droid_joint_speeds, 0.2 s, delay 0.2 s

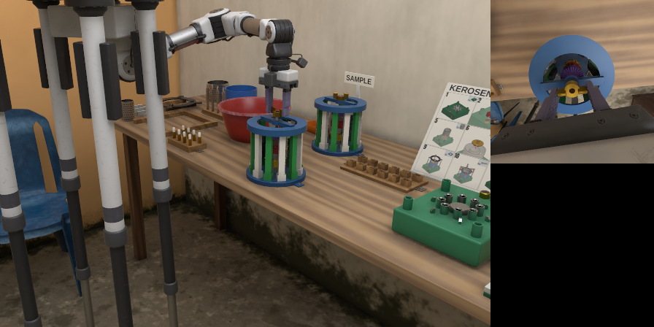R joints 35 106 87 105 74 89 -111, 246 -482 205, -1 0 -100, -50 -87 0, 51. Torso joints 645. Base. Camera -1099 -748 558, 90 24 -35, 26 -97 0

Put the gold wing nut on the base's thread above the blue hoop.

[0.00, 0.00, 0.01, -0.01, 0.01, 0.00, 0.00, 0.61, 0.000, 0.000, 0.000, 0.00]
